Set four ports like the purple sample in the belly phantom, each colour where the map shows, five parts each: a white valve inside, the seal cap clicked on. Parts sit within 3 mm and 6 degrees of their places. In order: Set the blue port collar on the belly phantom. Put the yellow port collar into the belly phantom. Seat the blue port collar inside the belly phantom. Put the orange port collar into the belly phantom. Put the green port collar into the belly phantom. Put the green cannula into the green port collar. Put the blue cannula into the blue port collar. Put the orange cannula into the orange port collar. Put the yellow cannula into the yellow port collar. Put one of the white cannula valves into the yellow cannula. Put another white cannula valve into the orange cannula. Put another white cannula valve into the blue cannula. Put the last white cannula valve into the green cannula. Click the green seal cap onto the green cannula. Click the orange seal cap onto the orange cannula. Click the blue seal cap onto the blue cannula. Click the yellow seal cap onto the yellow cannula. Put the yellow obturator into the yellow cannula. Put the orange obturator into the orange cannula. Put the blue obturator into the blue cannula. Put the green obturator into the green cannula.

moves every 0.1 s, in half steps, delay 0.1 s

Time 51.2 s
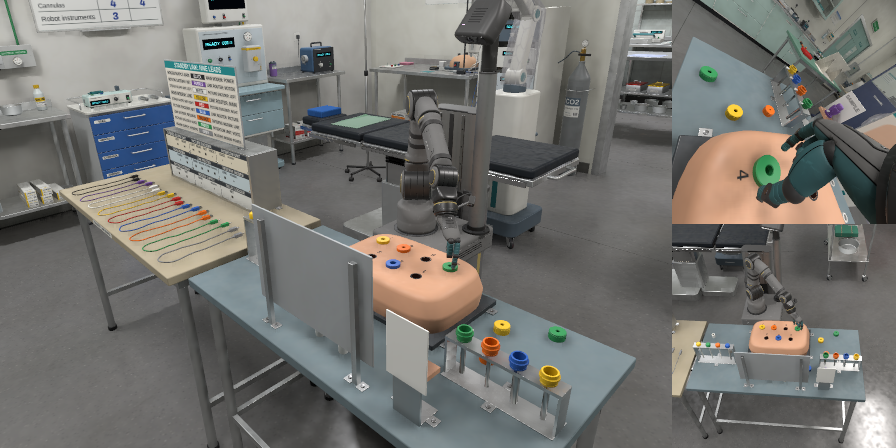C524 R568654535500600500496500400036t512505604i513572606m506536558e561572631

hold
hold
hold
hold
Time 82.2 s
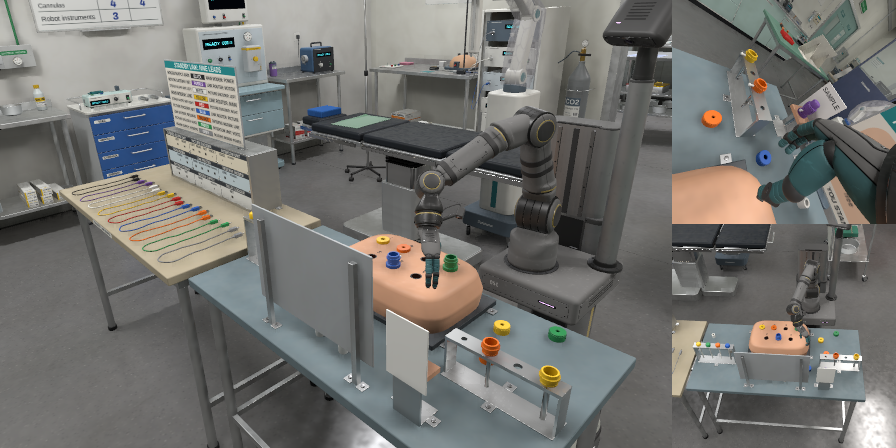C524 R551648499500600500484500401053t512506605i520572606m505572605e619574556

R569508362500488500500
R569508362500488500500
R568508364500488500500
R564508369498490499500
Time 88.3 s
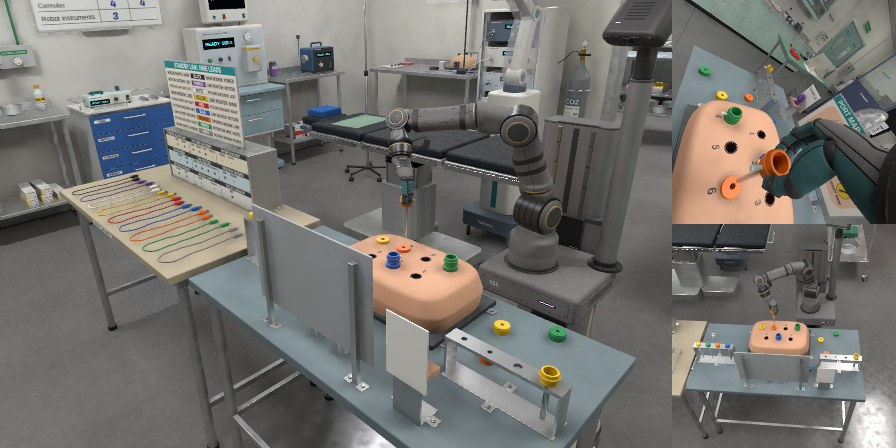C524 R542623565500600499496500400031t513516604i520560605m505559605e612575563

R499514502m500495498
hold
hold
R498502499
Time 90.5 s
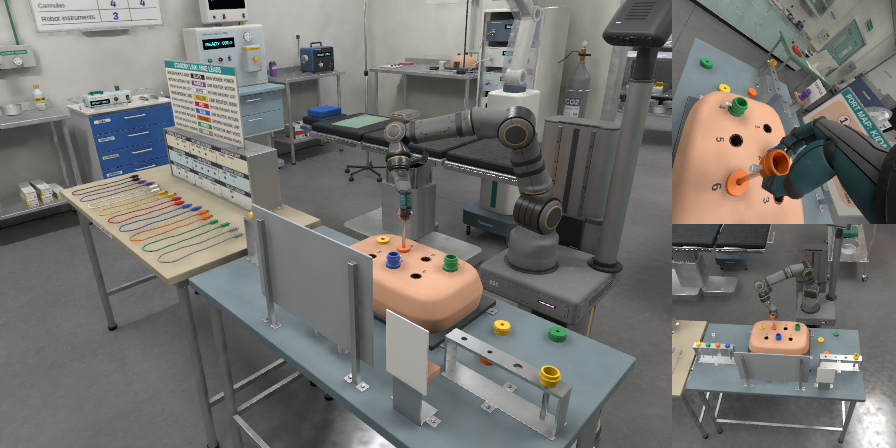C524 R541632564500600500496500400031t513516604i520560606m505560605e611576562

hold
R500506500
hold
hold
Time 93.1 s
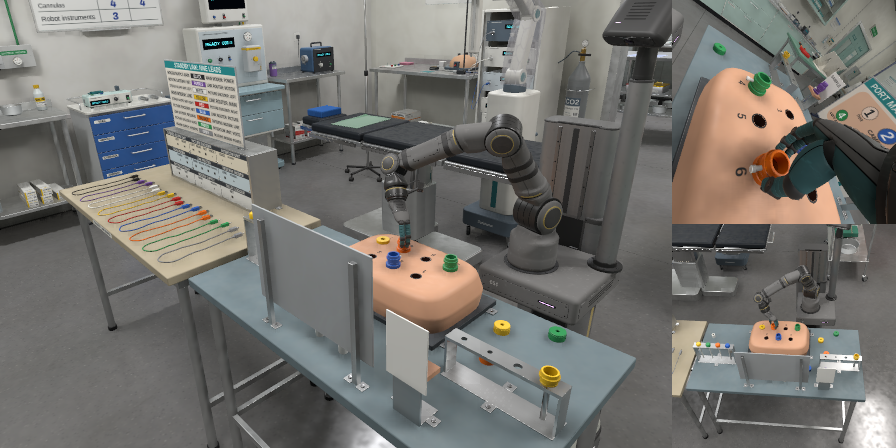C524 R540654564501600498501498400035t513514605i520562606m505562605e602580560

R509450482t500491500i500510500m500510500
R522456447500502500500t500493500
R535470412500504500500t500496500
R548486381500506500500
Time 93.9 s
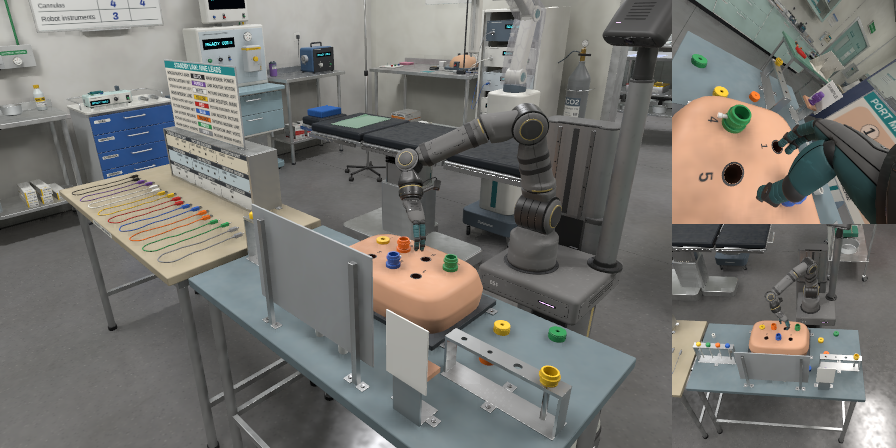C524 R549646543501600499497499400054t513506605i520573606m505572605e619573563

R558504357499510502500
R560504358499510502500
R560504358499510502500
R560504358500510500500
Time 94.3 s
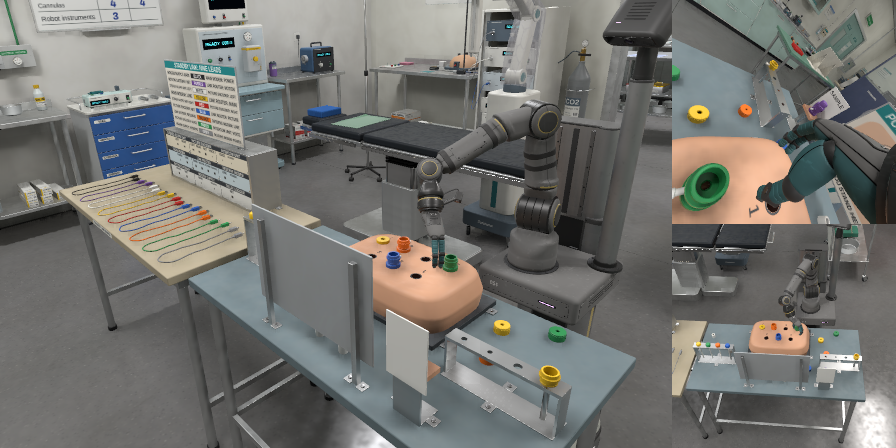C524 R557647521501600499491499400054t513506605i520573606m505572605e626572567

R560504358500512500500
R558504357500512500500
R558504357499512502500
R558506357499510502500
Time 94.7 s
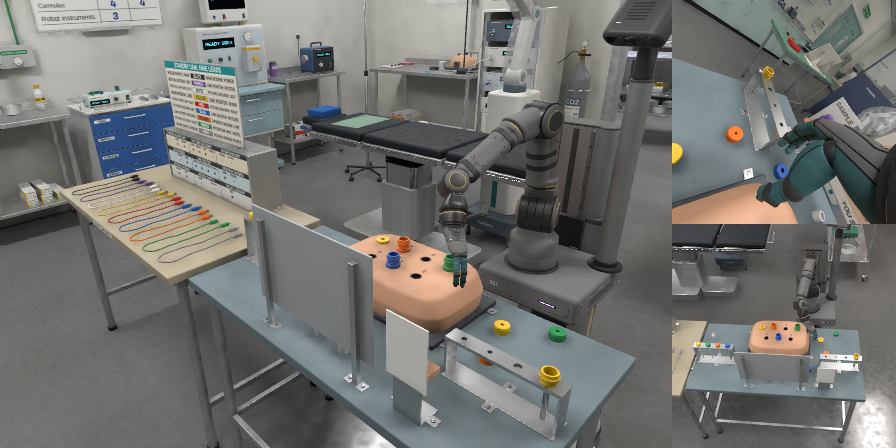C524 R566648499501600500485500401054t513506605i520573606m505572605e627572565

R560506358497510500500
R560506358498510499500
R558506357498510499500
R558506357500510500500
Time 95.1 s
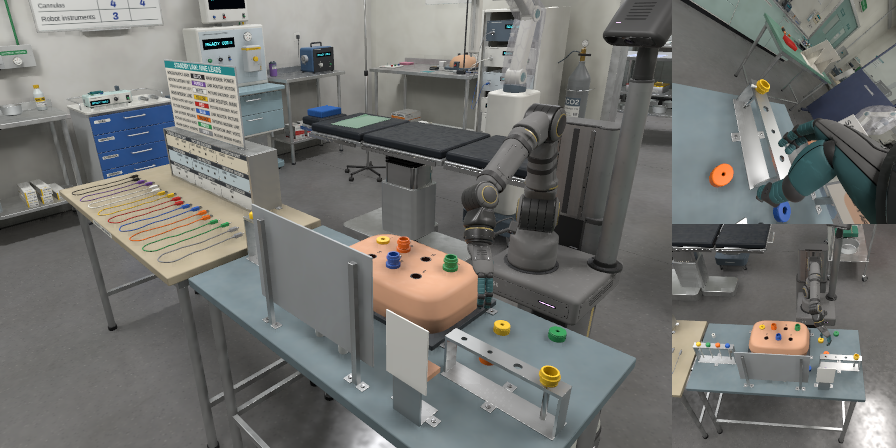C524 R575649478500600500480500402054t513506605i520573606m505572605e626573557

R557506358499510502500e509528410
R559506359499510502500
R559506359499510502500
R555506364499510502500
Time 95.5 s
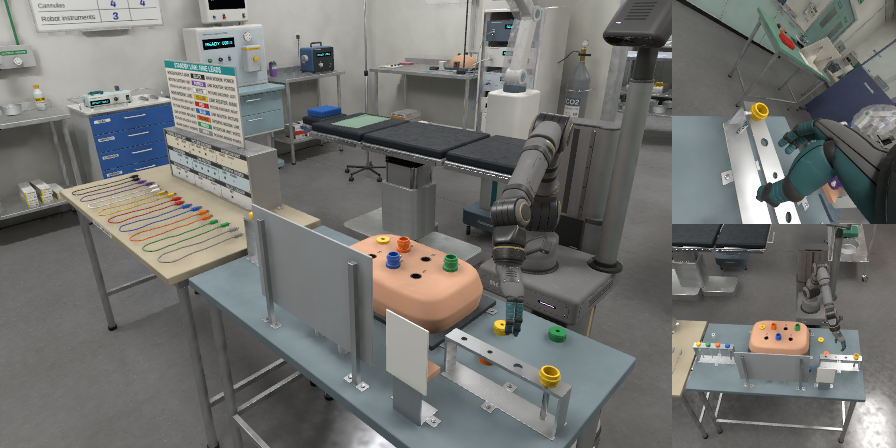C524 R583650456500600500475500403054t513506605i520573606m505572605e626577544

R548508377
R538514404
R526520435500502500500
R513524462
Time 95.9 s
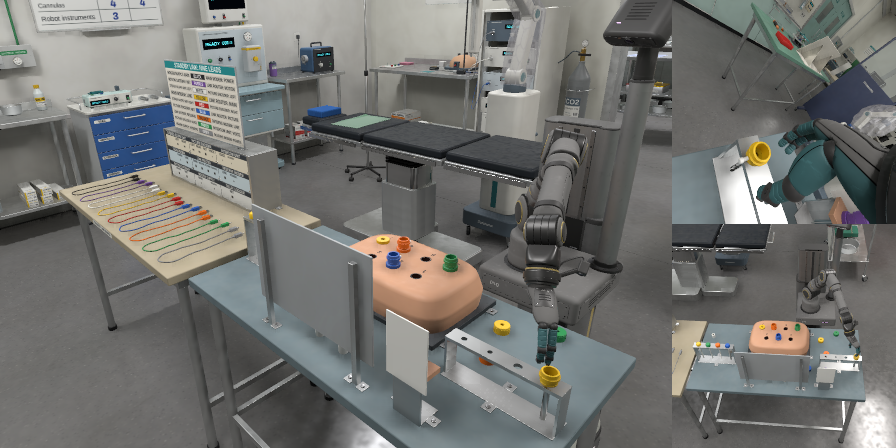C524 R591651436500600500471500404054t513506605i520573606m505572605e629584530

R505522484
R499518494
R497514500
hold
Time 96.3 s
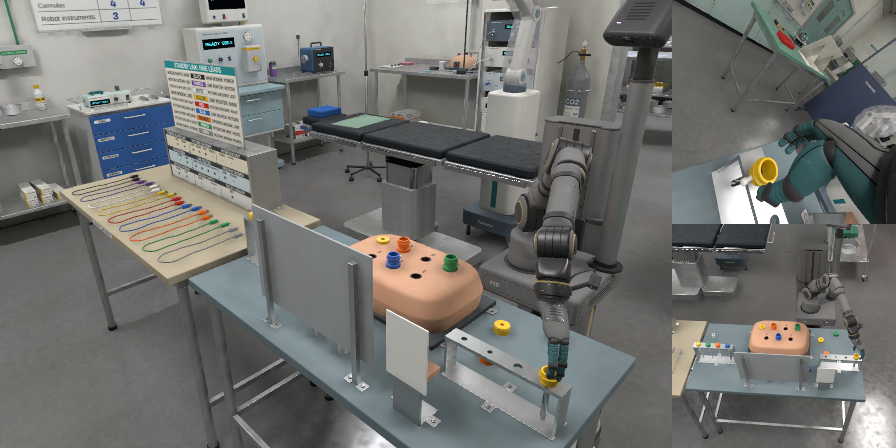C524 R593654431500600501470501405054t513506605i520573606m505572605e629587526

hold
hold
R499500502
hold
hold
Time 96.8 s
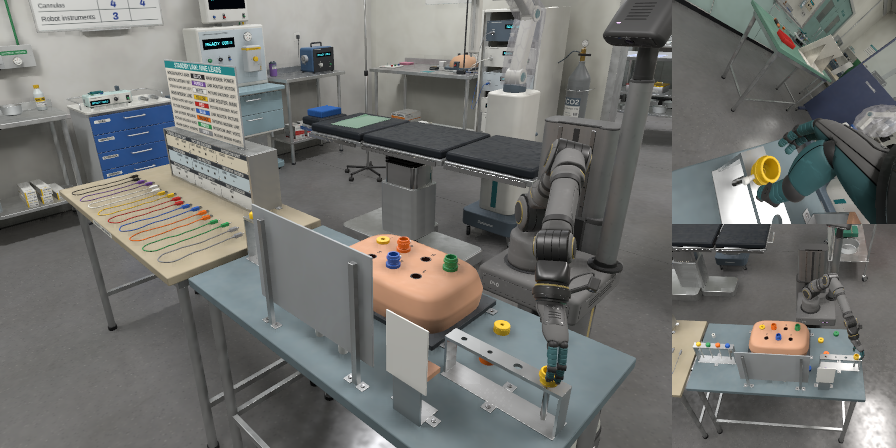C524 R593655431500600501470500405054t513506605i520573606m505572605e629587526

R498512503t500504500i500497500m500495500
R498522503
R498528503i500497500m500495500
R498526503t500503500i500496500m500495500
R498518503t500504500i500496500m500495500
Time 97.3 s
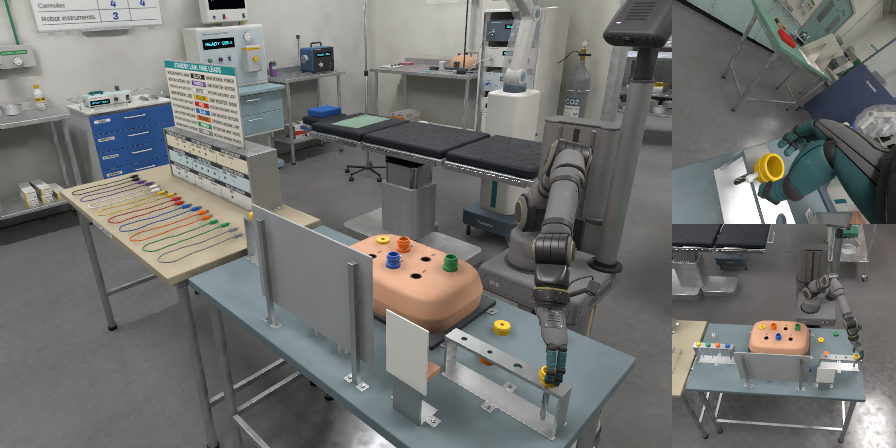C524 R593658431500600501470500405047t513509605i520570606m505567605e629588525

R499512502i500495500m500495500
R499506502t500504500i500494500m500495500
Rt500504500i500494500m500495500
Rt500504500i500494500m500495500
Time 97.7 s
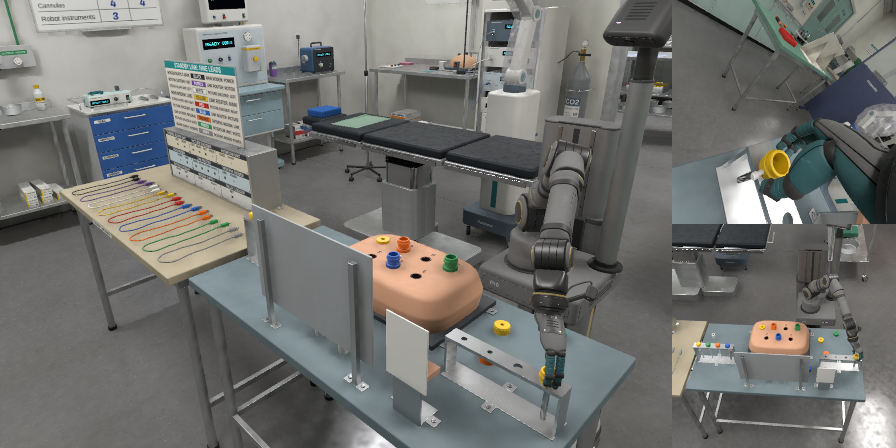C524 R593661432500600500470500405038t513513605i520564606m505561605e629588525

Rt500505500i500493500m500499500
Rt500501499i500498499m500499499
R499498502t500507499i499496499m500496499
R499494502t501513497i499494498m500493497
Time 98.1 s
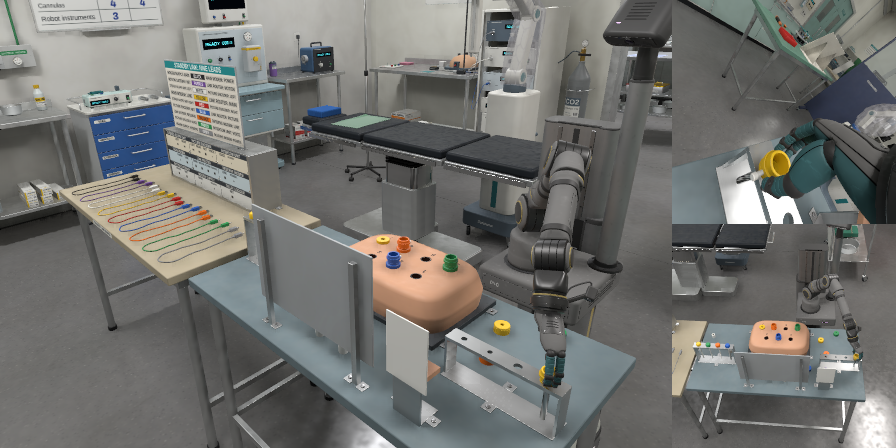C524 R593661432500600500470500405033t513514605i521560606m505560606e629588525

R499486502m500493498
R499466502t501512498i499493499m500493498
R499446502
R499412502
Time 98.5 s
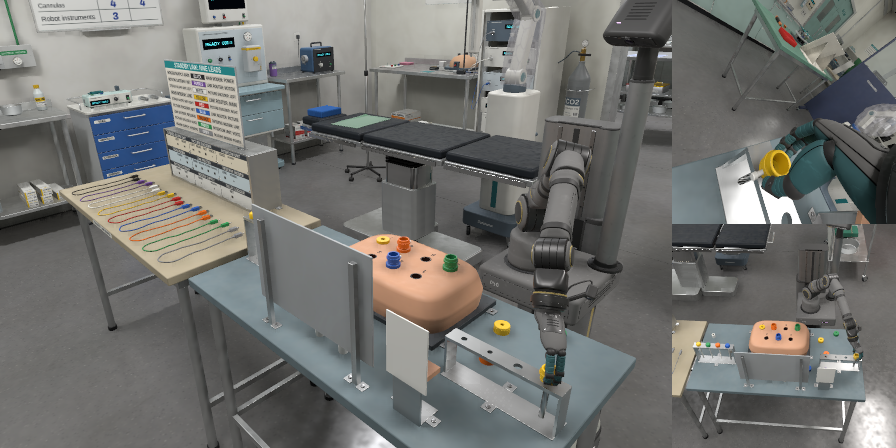C524 R593659432500600501470501405031t513516604i520559605m505559605e629588525

R499386502
R496380505
R493388512
R479418542
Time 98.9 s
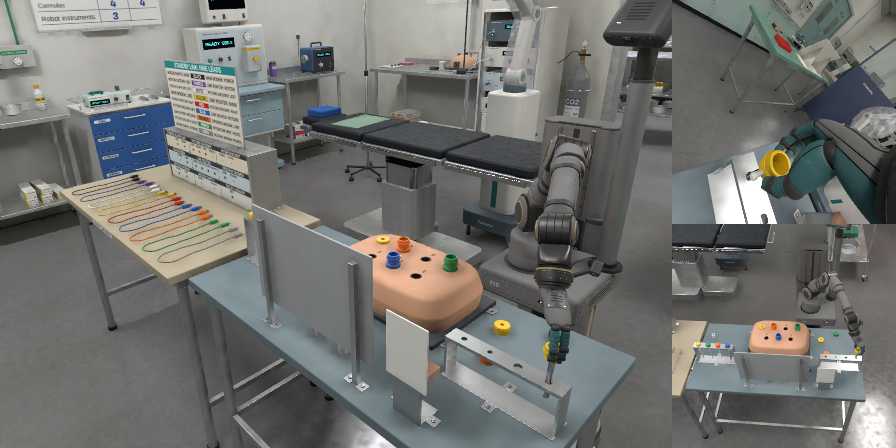C524 R593645432500600500470500405031t513515604i520559606m505559605e629585528

R464444576
R450466609
R442478626
R438482635t501514497i499493498m500493498
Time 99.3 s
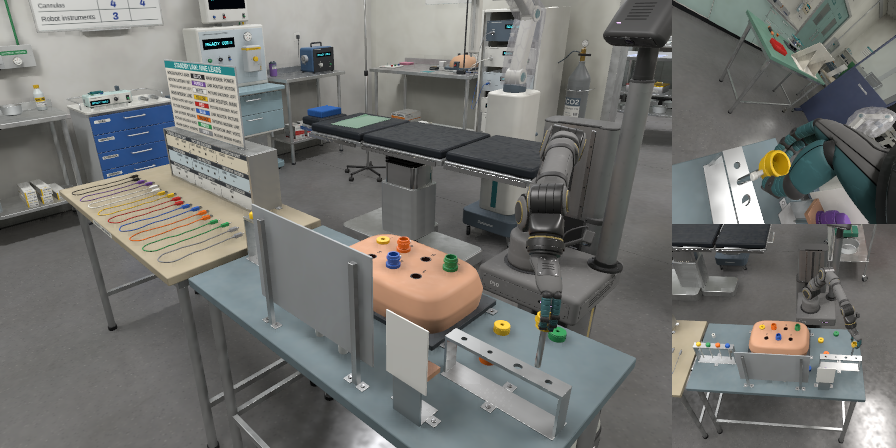C524 R589634440500600500470500405031t513515604i520559606m505558605e629580536

R435484639t501516497i499492498
R436484641t501517497i499491498m500492498
R436486641t501517496
R437486640m500492497
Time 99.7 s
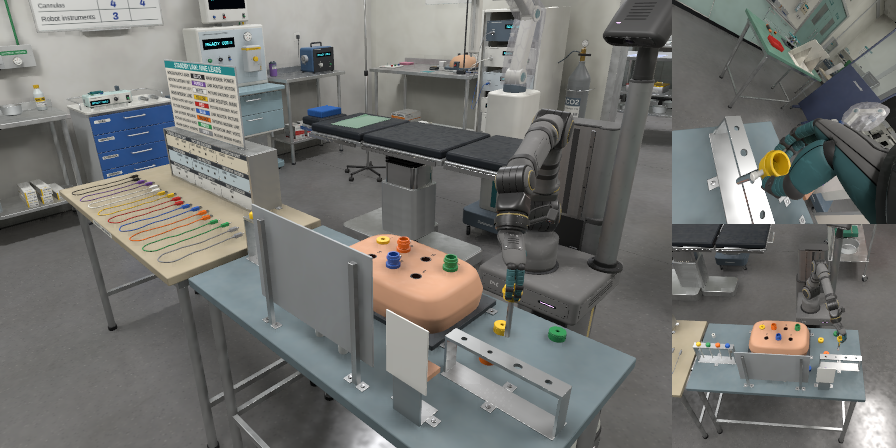C524 R580631461500600500470500405030t513515604i520559605m505558605e628574552

R435486639
R435486639
R435486639
R435486639e504500570
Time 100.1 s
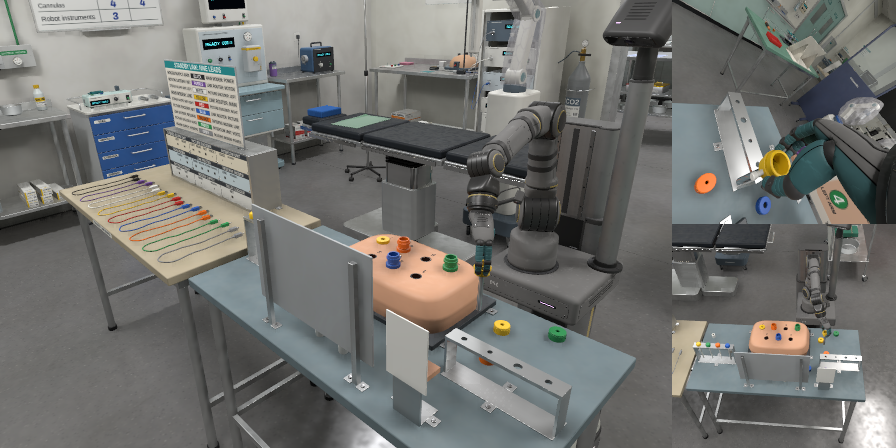C524 R571629482500600500470500405030t513516604i520559606m505558605e629572565

R435484639e504502562
R435486639
R434486640
R435486639
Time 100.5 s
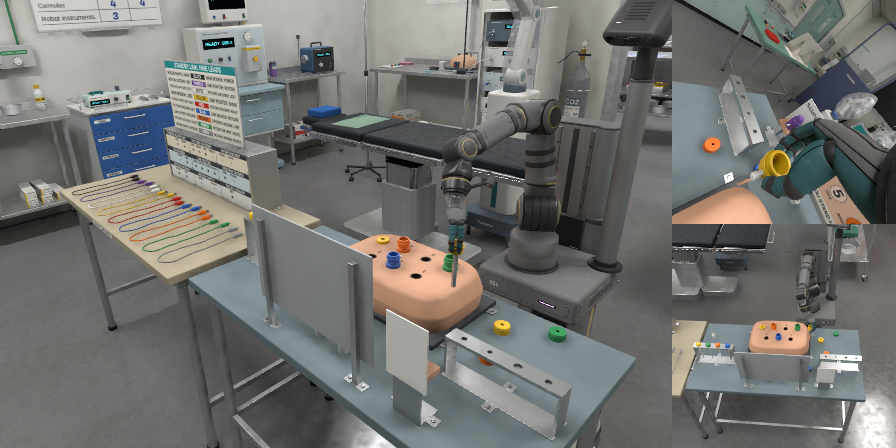C524 R561627504500600500470500405030t513516604i520559606m505558605e630572575

R435484639
R435484639
R435486639
R435486639
